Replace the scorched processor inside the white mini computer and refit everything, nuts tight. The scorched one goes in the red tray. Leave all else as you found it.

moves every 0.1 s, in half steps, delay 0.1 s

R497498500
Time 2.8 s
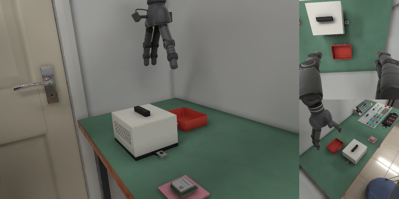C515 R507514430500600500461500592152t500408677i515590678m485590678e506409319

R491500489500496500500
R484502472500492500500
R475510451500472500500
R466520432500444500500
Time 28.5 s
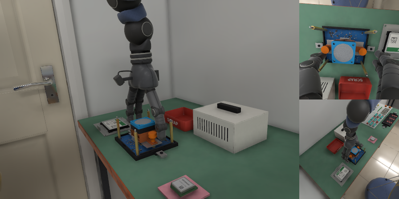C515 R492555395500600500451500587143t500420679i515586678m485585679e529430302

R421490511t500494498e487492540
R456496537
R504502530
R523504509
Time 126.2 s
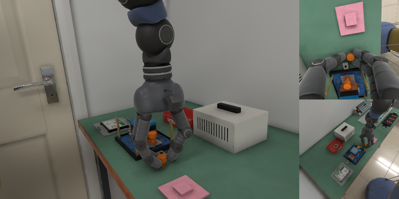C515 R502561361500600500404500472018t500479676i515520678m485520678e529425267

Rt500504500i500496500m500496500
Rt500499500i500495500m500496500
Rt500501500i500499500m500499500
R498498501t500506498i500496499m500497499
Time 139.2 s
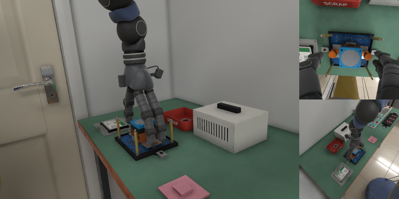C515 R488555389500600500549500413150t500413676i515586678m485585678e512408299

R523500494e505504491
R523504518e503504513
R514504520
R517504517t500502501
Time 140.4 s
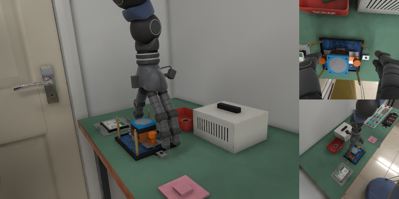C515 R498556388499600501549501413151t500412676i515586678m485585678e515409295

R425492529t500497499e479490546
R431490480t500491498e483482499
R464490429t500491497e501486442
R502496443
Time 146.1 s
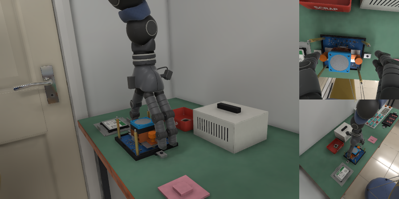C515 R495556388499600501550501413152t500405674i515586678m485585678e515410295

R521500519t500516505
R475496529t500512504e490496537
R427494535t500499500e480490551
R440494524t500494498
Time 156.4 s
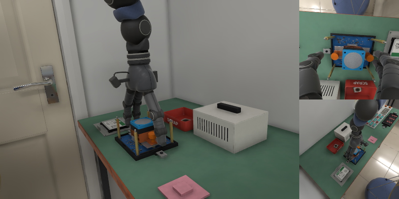C515 R491555390500600500451500587150t500413677i515586678m485585678e529429295

hold
hold
R506494547
R511492588
R492498562
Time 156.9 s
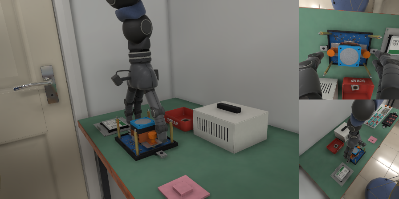C515 R492554396500600500451500587150t500413677i515586678m485585678e529429298

R472502507e495498512
R475500482
R483500483
R479502484
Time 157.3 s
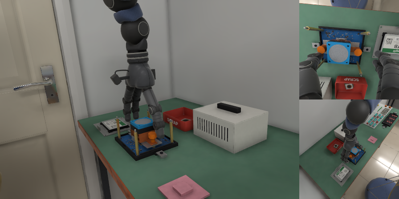C515 R490555399500600500449500586152t500411676i515586678m485585678e527429304

R477502491
R476500494t500507503
R477500498t500511504
R479500500t500513505
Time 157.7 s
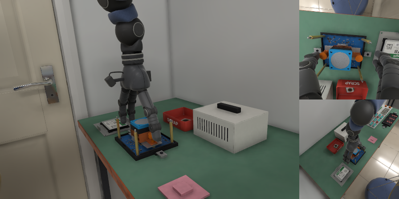C515 R486555396500600500450500586152t500404673i515586678m485585678e528429304

R478500502t500515506
R472500498t500516506
R474500488t500516506
R522496474t500512503e511500457
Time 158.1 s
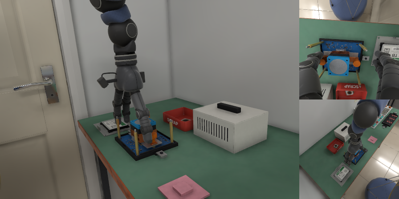C515 R481556395500600500451500587147t500416678i515586678m485585678e527429305

R569494471t500498499e515502437
R564492520t500493498e507506486
R529492572t500492498e491506552
R492498559t500495498
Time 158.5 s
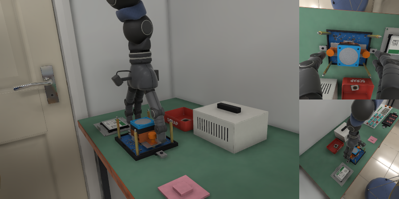C515 R493555396499600500451499587147t500416678i515586678m485585678e529429298

R469502513
R473500483
R483500480
R479500484
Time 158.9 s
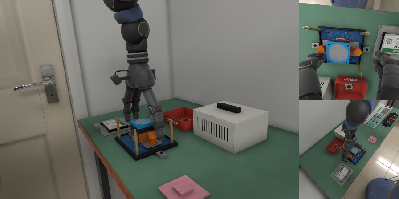C515 R490555399500600500449500586152t500411676i515586678m485585678e528429304

R477500491
R475500495t500507503
R476500496t500510504
R477500501t500513505
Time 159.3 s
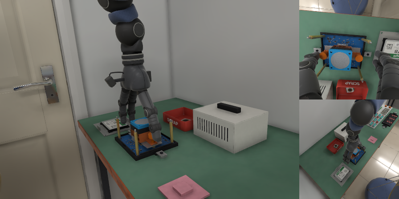C515 R486556396500600500450500586152t500404673i515586678m485585678e528430303

R478500502t500514505
R473500496t500516506
R476498486t500516506
R521496472t500512504e508498460
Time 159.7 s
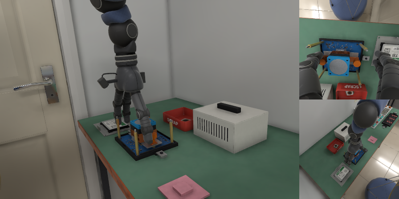C515 R482556395500600500451500587148t500415678i515586678m485585678e528430304

R568494472t500499499e514500439
R564492520t500493498e507506486
R532492570t500492497e493506548
R492496556
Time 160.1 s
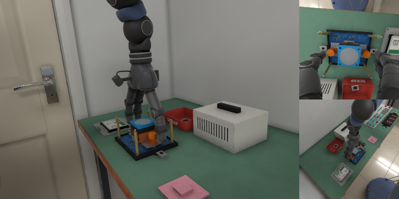C515 R493555396499600500451499587147t500416678i515586678m485585678e529430298

R466502513
R471500488
R482500484
R478500487
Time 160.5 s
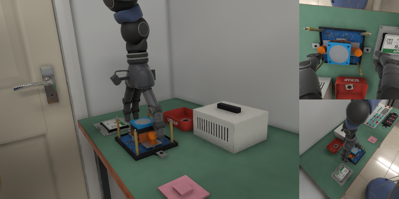C515 R490555399500600500449500586152t500410675i515586678m485585678e528430304

R477502491t500505502
R476502494t500507503
R476500496t500510504
R480500501t500513505
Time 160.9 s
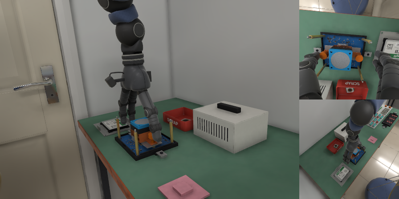C515 R486556396500600500449500586152t500405673i515586678m485585678e528430304

R478500502t500515506
R471500493t500516506
R473498483t500517506
R521496472t500512504e509498458
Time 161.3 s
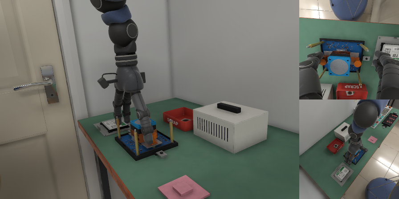C515 R482556395500600500451500587147t500416678i515586678m485585678e528430304

R565494466t500498499e514500436
R554496478t500493498
R516498494t500492497
R497498503t500495498
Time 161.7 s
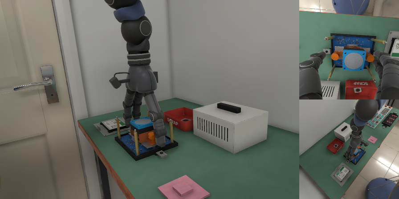C515 R491556389499600500451499587146t500417678i515586678m485585678e530430295

hold
hold
hold
R507494546
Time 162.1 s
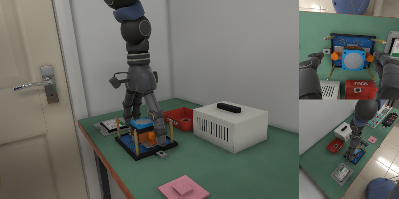C515 R491555389500600500451500587150t500413677i515586678m485585678e530429295

R512492583
R492498559
R471500512e494498518
R471500488
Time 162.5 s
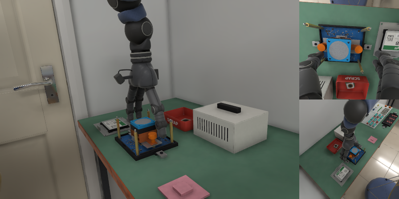C515 R491555401499600499451500587150t500413677i515586678m485585678e528431304

R480500485
R479500484
R476502486
R473500489t500504502
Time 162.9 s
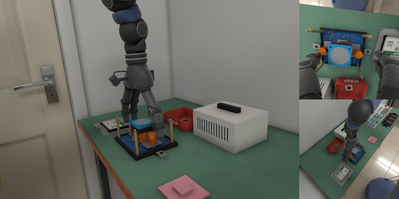C515 R489555398500600500448500585152t500408675i515586678m485585678e528429304

R474500493t500508503
R479500500t500512505
R480502501t500514505
R471500493t500515506
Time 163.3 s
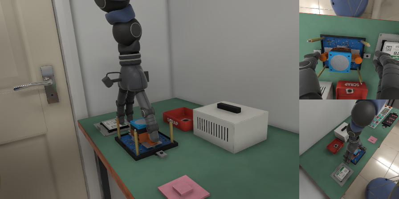C515 R485556396500600500450500587152t500405674i515586678m485585678e528429304

R475498482t500516505
R521496472t500511503e509500458
R567494468t500499499e514502436
R556496477t500493498
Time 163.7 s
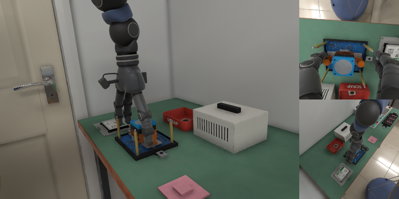C515 R486555392500600500451500587142t500421679i515586678m485585678e529429301

hold
hold
hold
hold
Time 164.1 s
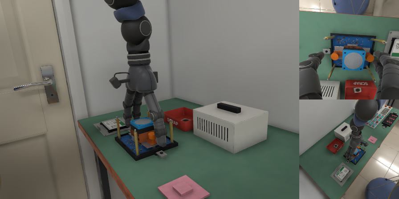C515 R491555390500600500451500587149t500414677i515586678m485585678e530430295

hold
R500476500t500506500i500492500m500492500
R497454503500498500500i500489500m500489500
R487438513500490500500i500495500
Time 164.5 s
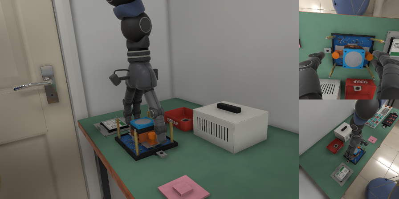C515 R491552389500600500451500587141t500417677i515581679m485581679e530429294

R478434526500476500500i500496499m500497499e471460512
R463452546499450498500t500501500i500498500e465460540
R449470566499424498500t500502500e461468566
R444488573500414500500t500504500e462476576
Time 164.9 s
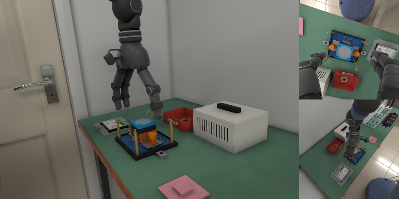C515 R485541397500600500428500569132t500420677i515575678m485575678e523420297

R443498572500412500500t500506501i500495501m500495501e462482576
R443506569500412500500t500502499i500500499m500499500e463488578
R444508570501410502500t500505501i500496501m500495501e459488576
R443510572501410502500t500499499i500502499m500502499e455488577
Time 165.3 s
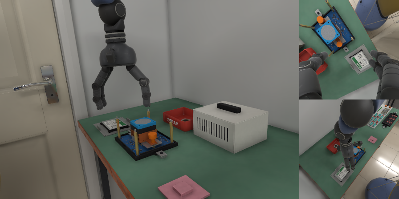C515 R473541413500600499400500507125t500425677i515573678m485573678e514415316

R444514570503416500500i500502500m500502500e455494574
R452522561503438500500
R463526546502466499500
R479518525502484499500
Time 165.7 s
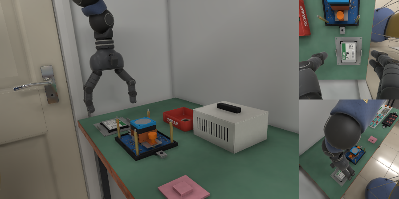C515 R462545427500600499411500454128t500424677i515574678m485574678e503413332

R491508508
R499500498501500502500
hold
hold
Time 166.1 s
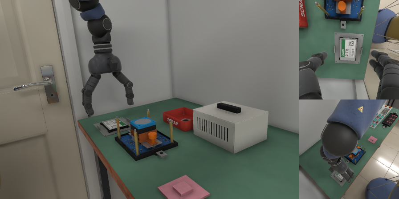C515 R460547429500600500413500450128t500424676i515574678m485575678e502414337

hold
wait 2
R498500501
R497500503
hold
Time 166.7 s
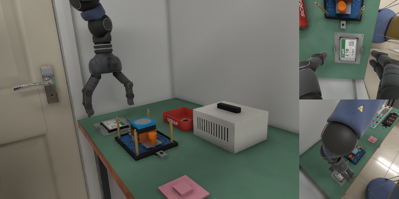C515 R460547429500600500413500450128t500424676i515574678m485575678e502415337

hold
hold
R500516500
R500534500
R498550501
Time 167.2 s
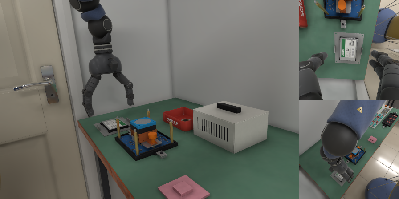C515 R460549429500600500413500451128t500424676i515574678m485575678e502416337

R498556501e511532522
R498546501
R497530500
R496516498
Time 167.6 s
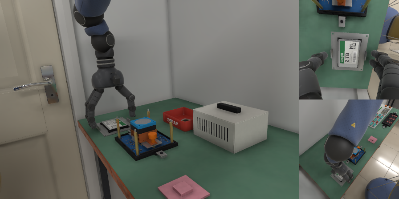C515 R461560430500600500413500451128t500424676i515574678m485575678e504422342

R497508500
hold
hold
hold
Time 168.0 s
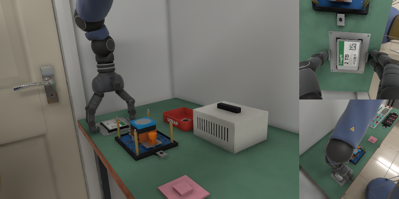C515 R460563430500600500413500450128t500424676i515574678m485575678e505424343

Rt500506500i500496500m500495500
R499498498
Rt500505500i500496500
Ri500495500m500495500
Rt500497500m500495500
Ri500495500m500495500
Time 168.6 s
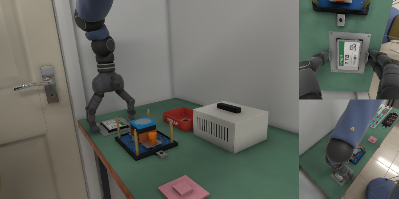C515 R461563430500600500413500450118t500429676i515570678m485569678e505424343

Ri500495500m500495500
Ri500495500m500495500
Ri500495500m500501500
Ri500495500m500502500
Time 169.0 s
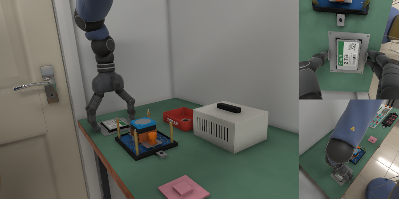C515 R460563430500600500413500450115t500426676i515564678m485563678e505424343

Rt500507500i500498500m500497500
Rt500515501i500492500m500490500
Rt500523501i500486500m500484500
Rt500524501i500482500m500483500
Rt500524501i500480500m500481500
hold
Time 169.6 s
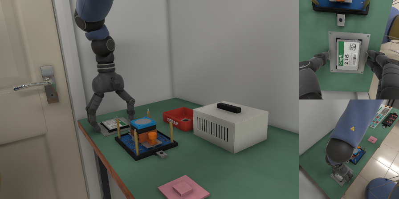C515 R460563430500600500413500451110t500430676i515563678m485562678e505424343

hold
R497478500
R499456498
R502430496e490462469
R505414491e487452459
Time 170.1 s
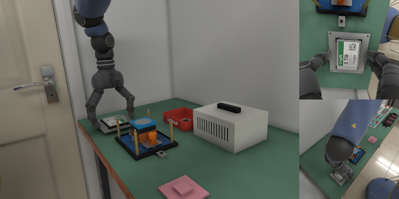C515 R461559429500600500413500451110t500429676i515562678m485562678e505421341

R518416472e497454440
R531432453e511464429
R545454439e523474421
R553472429e527484417
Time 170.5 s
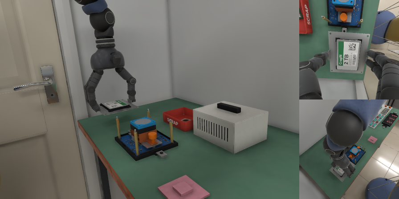C515 R465542423500600500413500450110t500429676i515562678m485562678e504411328

R552492425e530494420
R552500425e531498422
R553504427e530502423
R552506428e528504424
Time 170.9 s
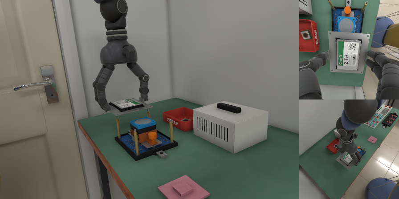C515 R477539407500600501413500450110t500429676i515562678m485562678e510409309

R544506437e523506437
R534504451e516506450
R521504472e509504474
R506502492
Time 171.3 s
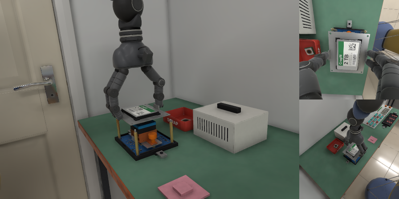C515 R488541393499600500413500450110t500429676i515562678m485562678e515410294

hold
hold
hold
hold
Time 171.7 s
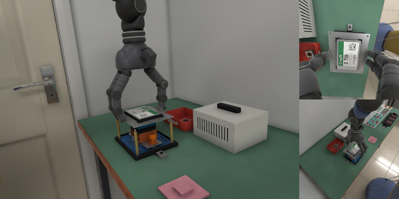C515 R489542392500600500413500450110t500429676i515562678m485562678e516410294

R497498500
R497502500
R496508501
R496512501
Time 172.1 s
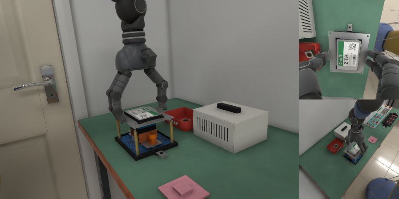C515 R489543391500600500413500451110t500429676i515562678m485562678e516410294

hold
hold
hold
hold
R498504501
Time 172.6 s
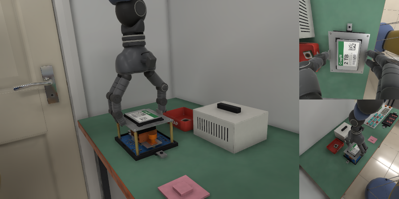C515 R489544391500600500413500451110t500429676i515562678m485562678e517411294

R498508501
hold
hold
R496500501t500519501i500486500m500487500
Rt500506500i500495500m500495500
